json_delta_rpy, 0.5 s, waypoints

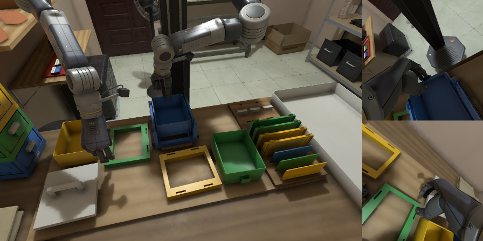R 546 -331 107, -20 0 -98, 98 -1 -20, 34, tips 15 22 125, 24 71 125, 6 71 126, -10 40 66, -21 39 59. L 302 -106 105, 30 -1 -95, 95 9 30, 13, tips 15 -32 124, 25 -59 126, 7 -60 125, -10 -43 56, -22 -41 51. Base. Camera 980 -164 627, -70 12 -70, 19 98 -2

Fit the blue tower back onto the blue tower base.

{"right": {"position": {"x": 0.0, "y": 0.4, "z": -0.2}, "thumb": {"thumb_x": 0.1, "thumb_y": 0.0, "thumb_z": 0.0}, "index": {"index_x": 0.0, "index_y": 0.3, "index_z": 0.4}, "middle": {"middle_x": 0.0, "middle_y": 0.1, "middle_z": 0.0}, "ring": {"ring_x": 0.0, "ring_y": 0.0, "ring_z": 0.1}, "little": {"little_x": 0.2, "little_y": 0.0, "little_z": 0.0}}, "left": {"position": {"x": -0.3, "y": -0.8, "z": 7.5}, "grip": 0.17, "thumb": {"thumb_x": 0.0, "thumb_y": 0.4, "thumb_z": -0.2}, "index": {"index_x": -0.5, "index_y": -4.1, "index_z": 0.2}, "middle": {"middle_x": 0.0, "middle_y": -2.8, "middle_z": 0.4}, "ring": {"ring_x": -1.0, "ring_y": 1.0, "ring_z": 7.8}, "little": {"little_x": 1.0, "little_y": 2.2, "little_z": 8.1}}, "base": {"forward": -0.1, "left": -0.3, "turn_left": 0.0}}
